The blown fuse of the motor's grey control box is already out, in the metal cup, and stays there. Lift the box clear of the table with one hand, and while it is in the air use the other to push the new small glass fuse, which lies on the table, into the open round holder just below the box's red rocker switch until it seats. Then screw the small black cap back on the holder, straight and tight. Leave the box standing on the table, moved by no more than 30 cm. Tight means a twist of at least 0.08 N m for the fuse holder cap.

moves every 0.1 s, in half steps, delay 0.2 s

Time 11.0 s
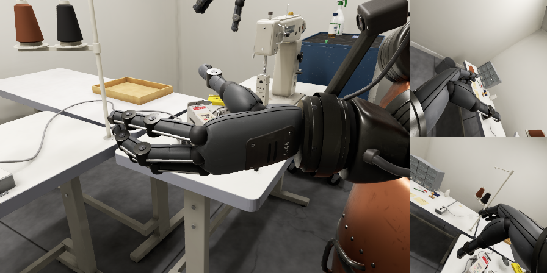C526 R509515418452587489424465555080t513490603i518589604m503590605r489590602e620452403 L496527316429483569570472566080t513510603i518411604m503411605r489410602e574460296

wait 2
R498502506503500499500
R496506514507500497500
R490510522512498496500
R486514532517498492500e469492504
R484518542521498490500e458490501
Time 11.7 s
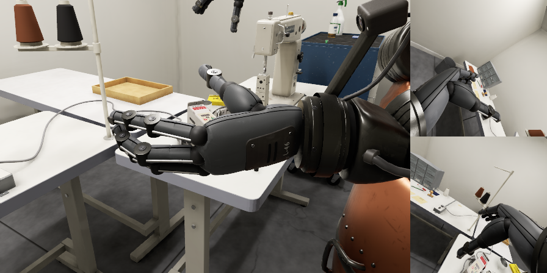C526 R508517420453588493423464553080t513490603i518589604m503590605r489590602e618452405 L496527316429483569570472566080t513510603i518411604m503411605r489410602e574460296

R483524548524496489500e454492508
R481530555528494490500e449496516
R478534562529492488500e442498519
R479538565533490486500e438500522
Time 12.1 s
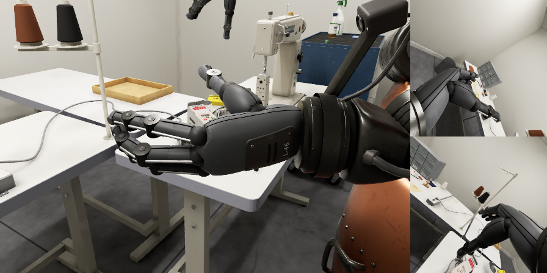C526 R504522431460591508419461543080t513490603i518589604m503590605r489590602e608450406 L496527316429483568570472566080t513510603i518411604m503411605r489410602e574460296

R478542567534488484500e436504525
R479548568534484484500e433508530
R482554567533482483500e433514533
R486560565531480482500
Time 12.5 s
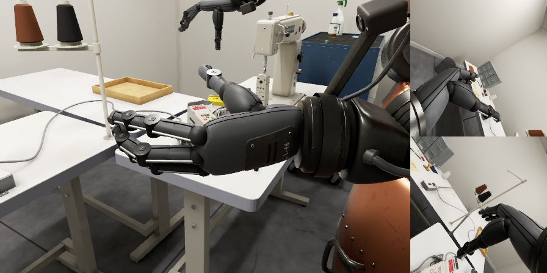C526 R499531446468591527411461525080t513490603i518589604m503590605r489590602e594451411 L496527316429483569570472566080t513510603i518411604m503411605r489410602e574460296

R490566558529476481500
R495570552526474481500
R498572547525472480500
R504576541522470481500
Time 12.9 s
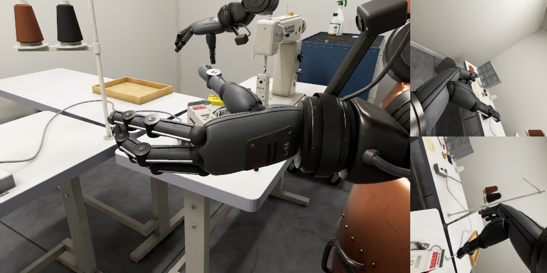C526 R497545460474587542404471502080t513490603i518589604m503590605r489590602e580456419 L496527316429483569570472566080t513510603i518411604m503411605r489410602e574460296

R511576534517472482500
R516574527512472482500
R517570521509474482500
R519566515508476484500
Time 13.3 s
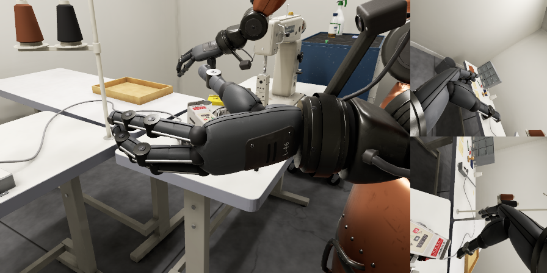C526 R498560467476584548403484481080t513490603i518589604m503590605r489590602e571462425 L496527316429483569570472566080t513510603i518411604m503411605r489410602e574460296

R521558511506478487500
R519548508502482489500
R517536504501488491500
R513526502500492493500
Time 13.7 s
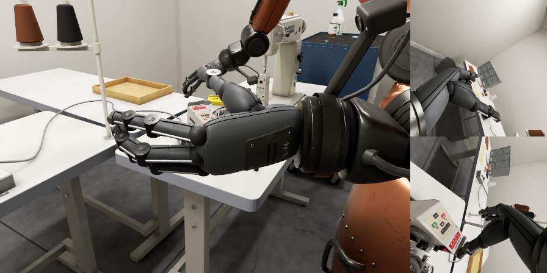C526 R502575471477584549407497462080t513490603i518589604m503590605r489590602e565471433 L496527316429483569570472566080t513510603i518411604m503411605r489410602e574460296

R508514503501494496500
hold
hold
hold
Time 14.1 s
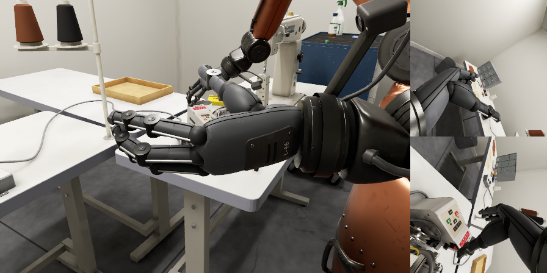C526 R504579471478585548409500458080t513490603i518589604m503590605r489590602e564473435 L496527316429483569570472566080t513510603i518411604m503411605r489410602e574460296

hold
R499506502t500505501i500495501m500495500r500495500
R498516506
R497528512t500504501i500494501m500495500r500495500
R495538516t500505500i500496500m500495500r500495500
R495540516t500506501m500499500
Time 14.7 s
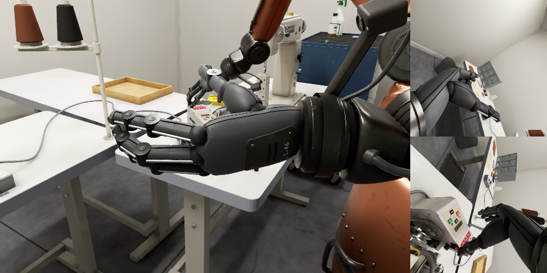C526 R504581472478585548409500458078t513494604i518584605m503585605r490585602e562475436 L496527316429483569570472566080t513510603i518411604m503411605r489410602e574460296

R496538514t500521501i500490501m500495500
R497538512t500507501i500496501m500497500
R496536509t501517500i500490501m500493500
R497528505t500490499i500505499m500501500
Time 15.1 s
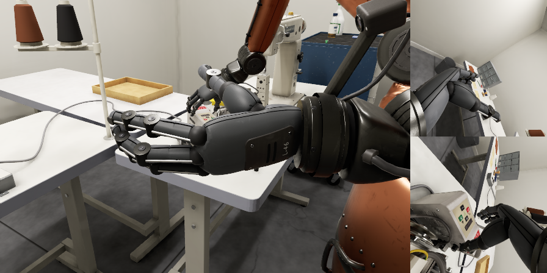C526 R502590475478585548409500458061t513506606i518577606m503581605r490581602e557483440 L496527316429483569570472566080t513510603i518411604m503411605r489410602e574460296

R497518505t500488498m500501500
R499508502t500485498m500503500
R502502501t500494499
Rt500499500
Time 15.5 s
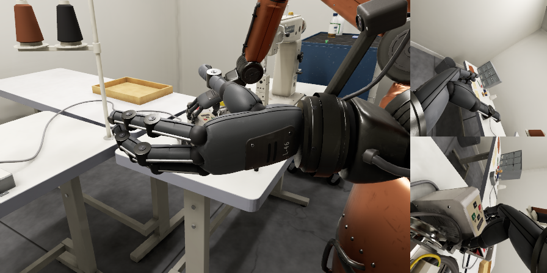C526 R501595477478585548409500458067t513500605i518579606m503580605r490581602e555487442 L496527316429483569570472566080t513510603i518411604m503411605r489410602e574460296

Rt500503500
R500500500t500506500i500495500m500495500r500495500
Rt500506500
Rt500506500i500495500m500495500r500495500
Rt500506500i500495500m500495500r500495500
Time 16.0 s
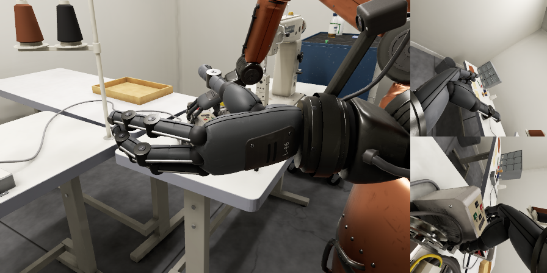C526 R502595477478585548409500458066t513499604i518578605m503579605r490579602e555487442 L496527316429483569570472566080t513510603i518411604m503411605r489410602e574460296

Rt500506500i500495500m500495500r500495500
Rt500506500i500495500m500495500r500495500
Rt500505500i500499500m500495500r500495500
Rt500507500i500496500m500498500r500495500
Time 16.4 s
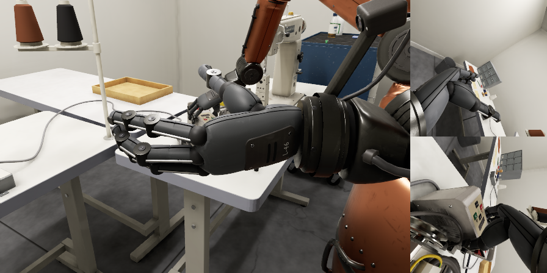C526 R502595477478585548409500458054t513506604i518573605m503573605r490573602e555487442 L496527316429483569570472566080t513510603i518411604m503411605r489410602e574460296

Rt501525497i500486499m500494499r500497500
Rt503540489i499477497m500489498r500495499
Rt504545485i499474495m500486497r500493499
Rt504545484i499473494m500485497
Ri500472494m500484497
hold
Rt504544483
R500498500
R500494500
R498488499
R496476495
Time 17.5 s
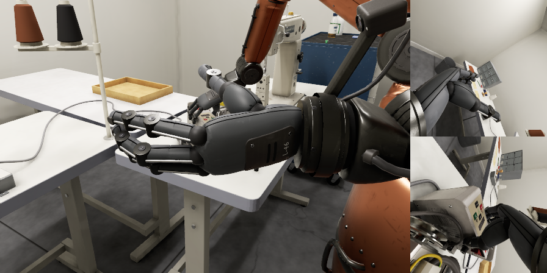C526 R502595477478585548409500458048t513510605i518571605m503571605r489571602e556487442 L496527316429483569570472566080t513510603i518411604m503411605r489410602e574460296

R493464488501502503500
R492456476501504503500
R493454464502506501500
R495462453502512501500
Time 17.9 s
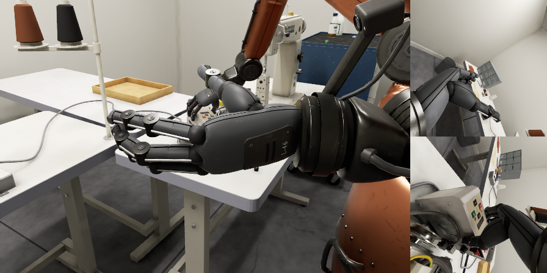C526 R501590474478585548409500459048t516510605i518571605m503570606r489570602e557482439 L496527316429483569570472566080t513510603i518411604m503411605r489410602e574460296

R500474445499516502500
R507488438500522500500t499544483m501485496r501493500
R513494437500528500500
R518502443500530500500
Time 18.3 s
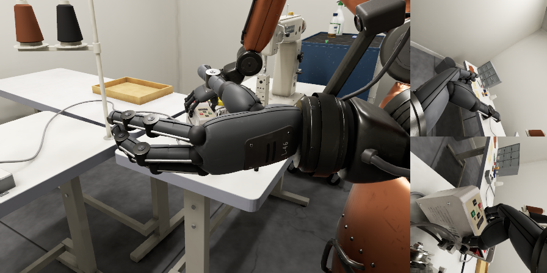C526 R501586463484585551404500470048t516510605i518571605m503570606r490570602e555476432 L496527316429483568570472566080t513510603i518411604m503411605r489410602e574460296

R518506454500528500500
R515512467500520500500
R509514479500512500500
R507512490
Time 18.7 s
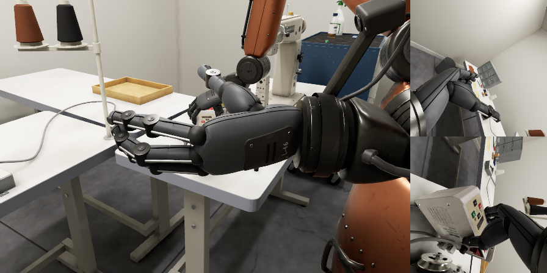C526 R504589454494585552401500489048t515509605i518571605m504570605r490570602e550475425 L496527316429483569570472566080t513510603i518411604m503411605r489410602e574460296

R503506495500502500500
hold
hold
Rt499545483
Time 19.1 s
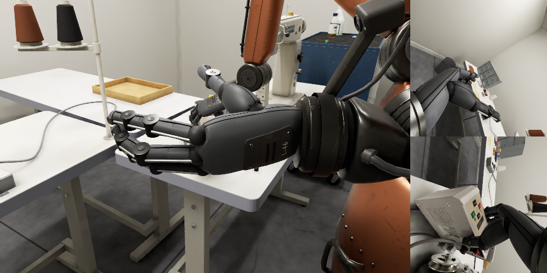C526 R505592453495585553400500492048t515509605i518571605m504570605r490570602e547477425 L496527316429483569570472566080t513510603i518411604m503411605r489410602e574460296

hold
R501494498
hold
hold
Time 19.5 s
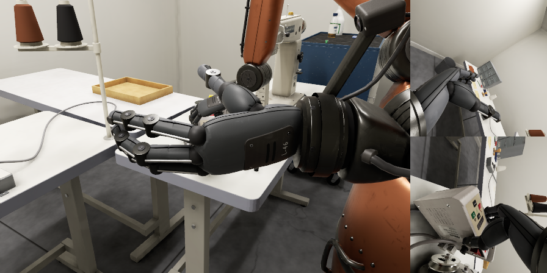C526 R505592453495585553400500492048t514509605i518570605m504571605r490570602e547477425 L496527316429483569570472566080t513510603i518411604m503411605r489410602e574460296

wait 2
R502496497
R502500497
R501502498
R499502497
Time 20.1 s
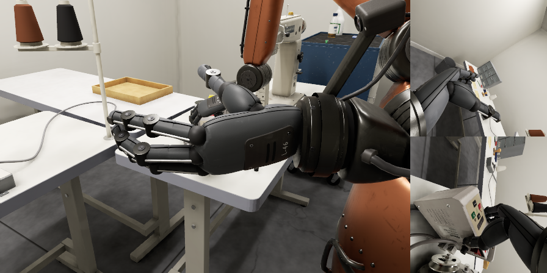C526 R505592453495585553400500492048t514509605i518570605m504571605r490571602e547478425 L496527316429483569570472566080t513510603i518411604m503411605r489410602e574460296

R499502497
R502504497
R504506498
R502506497
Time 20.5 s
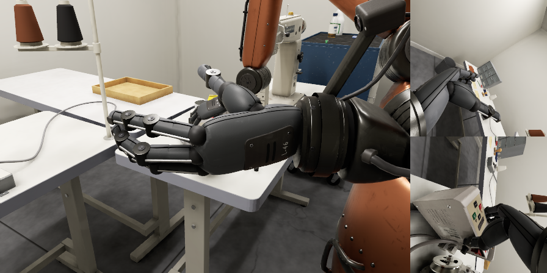C526 R505594453495585553400499492048t512510605i518570605m504571605r490571603e546479425 L496527316429483569570472566080t513510603i518411604m503411605r489410602e574460296

R502490497
Rt504544484r500493499
hold
hold
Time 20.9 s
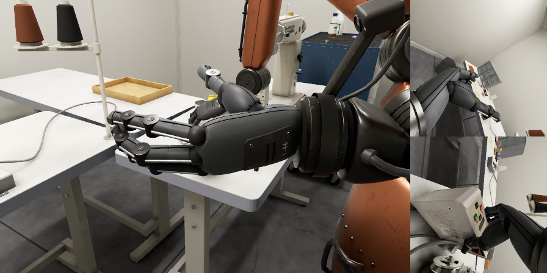C526 R505594453495585552400500492048t511510605i518570605m504571605r490572603e546479425 L496527316429483569570472566080t513510603i518411604m503411605r489410602e574460296

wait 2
R502496497
R502498497
R502500497
R505502496
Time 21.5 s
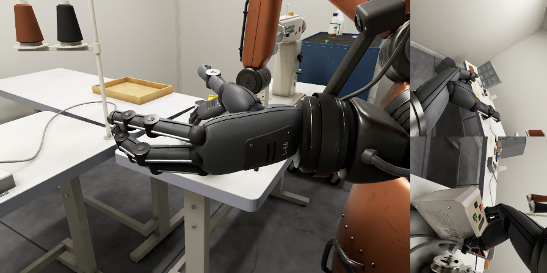C526 R505594453495585553400500492048t511510605i518570605m504571605r490572602e546479425 L496527316429483569570472566080t513510603i518411604m503411605r489410602e574460296

R505504496501502498500t505544484
R505504496
R503504495500500500500
R502494497
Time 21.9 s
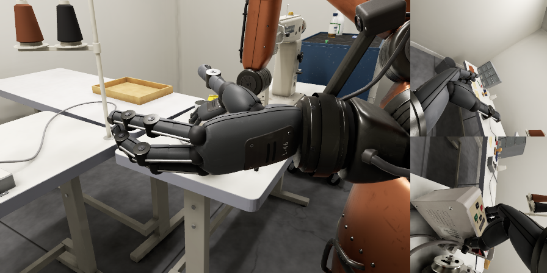C526 R505595453496585553400500492048t511510604i518571605m504571605r490572602e545480425 L496527316429483569570472566080t513510603i518411604m503411605r489410602e574460296

hold
hold
hold
hold
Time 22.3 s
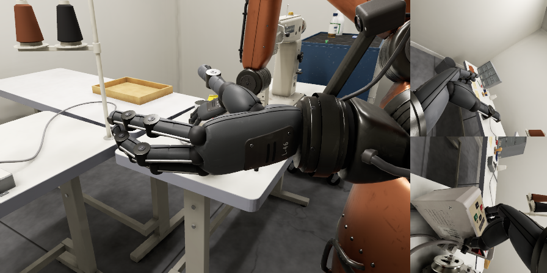C526 R505594453496585553400500492048t512510605i518570605m504571605r490572602e545480425 L496527316429483569570472566080t513510603i518411604m503411605r489410602e574460296

Rt506544484
hold
R501494498
hold
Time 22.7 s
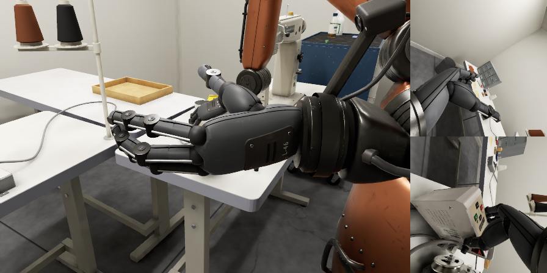C526 R505594453496585553400500492048t512510605i518570605m504571605r490572602e545480425 L496527316429483569570472566080t513510603i518411604m503411605r489410602e574460296

hold
hold
R501500498t503529494i499483498m500490499r500495500
R502502497t500505500i500497500m500498500r500499500
R502502494t500498500i500502500m500502500r500502500
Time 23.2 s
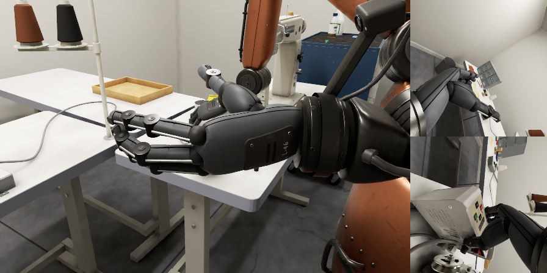C526 R505594453496585553400500492048t513510605i518570605m504571605r490572602e545479425 L496527316429483569570472566080t513510603i518411604m503411605r489410602e574460296

R502500494500500500500t501497500i500504500m500504500r500504500
R503500495t501491499i500508500m500508500r500508500
Rt501482498i500517498m500517499r500514500
Rt501488499i500512499m500511499r500510500
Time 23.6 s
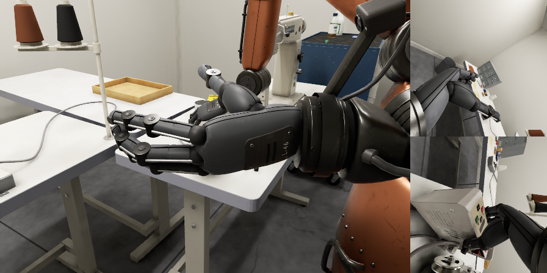C526 R505595453495585553400500492055t512506605i518574605m504574606r490575602e545480425 L496527316429483569570472566080t513510603i518411604m503411605r489410602e574460296

Rt500495500i499503500m499503499r500503499
Rt500502501m499496500
hold
Ri500498500r500499500
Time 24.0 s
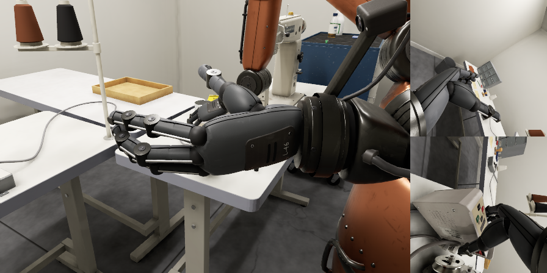C526 R505595452496585553400500492079t513494604i518585605m504585605r490584602e545480425 L496527316429483569570472566080t513510603i518411604m503411605r489410602e574460296

Rt500501500
R500496500
R501490498
R501480496
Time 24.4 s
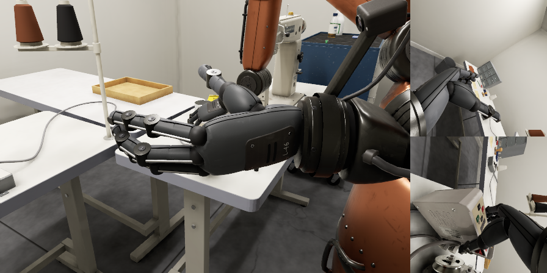C526 R505595453496585553400500492074t513496605i518582605m503583605r490583602e545480425 L496527316429483569570472566080t513510603i518411604m503411605r489410602e574460296

R502468494
R501456491
R500444488
R500434488
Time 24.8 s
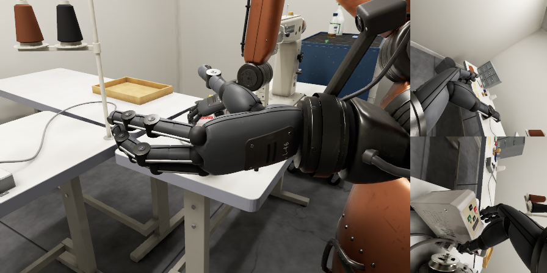C526 R505590452496585553400500492074t513496604i518582605m503582605r490583602e547476424 L496527316429483569570472566080t513510603i518411604m503411605r489410602e574460296

R501430491
R501434491
R502450494
R499468497
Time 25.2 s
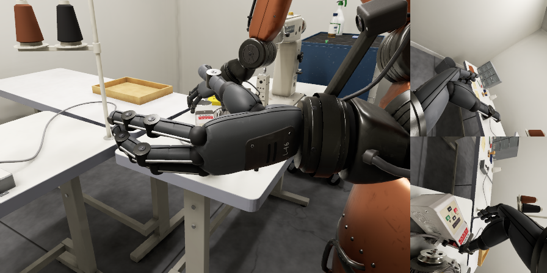C526 R506574449495585553400500492074t513496604i518582605m503582605r490583602e561463419 L496527316429483569570472566080t513510603i518411604m503411605r489410602e574460296

R498484499
hold
hold
hold
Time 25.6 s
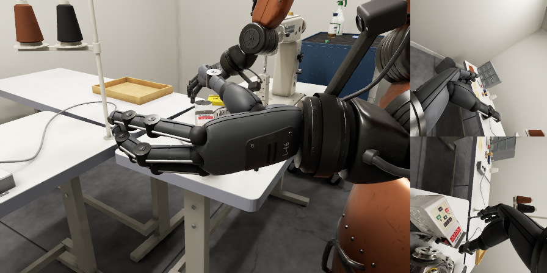C526 R505570449496585553400500492074t513496604i518582605m503582605r490583602e565461418 L496527316429483569570472566080t513510603i518411604m503411605r489410602e574460296

Ri500501500m500497500
Rt500498500i498503500m500484496r500488500
Rt500496499i496505499m501463482r500467491
Rt500494499i496505499m502461466r501455470
Rm502472464r502463459
Rm501488477r502482466
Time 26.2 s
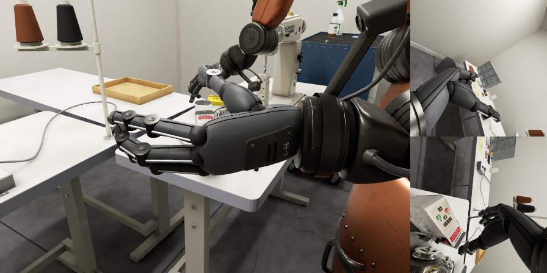C526 R505570449496585553400500492063t512493604i514587604m504548589r490551593e564461418 L496527316429483569570472566080t513510603i518411604m503411605r489410602e574460296

Ri499500500
Rm500499495
R502500501t500503501i499497501r500500495
R502498508496502502500t500509500i499490499
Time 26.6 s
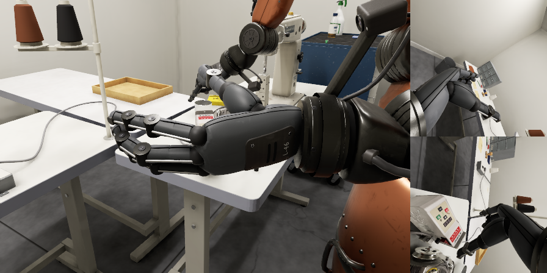C526 R505570449496585553400500492060t512490603i513589604m505537566r492533560e564461418 L496527316429483569570472566080t513510603i518411604m503411605r489410602e574460296

R501496517492506502500t500511497i500488496
R500494533483510503500t500512492i500487489
R500494548475514505500t501512487i501490487
R501492560471520507500t501510489i501490491
